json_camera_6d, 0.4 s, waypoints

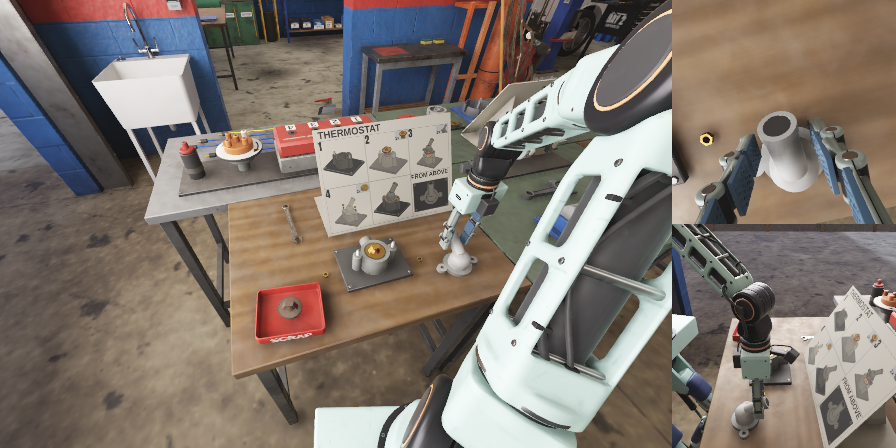R 316 39 714, 0 71 70, 96 -20 20, 48. Base. Camera 1459, 0 -71 -71
{"arm": {"position": [0.316, 0.039, 0.714], "rotation": [-0.279, -0.676, 0.682, 0.960, -0.195, 0.199], "gripper": 0.048}, "base": [0.000, 0.000, 0.000]}

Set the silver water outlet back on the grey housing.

{"arm": {"position": [0.316, 0.040, 0.714], "rotation": [-0.279, -0.676, 0.682, 0.960, -0.196, 0.198], "gripper": 0.008}, "base": [0.000, 0.000, 0.000]}
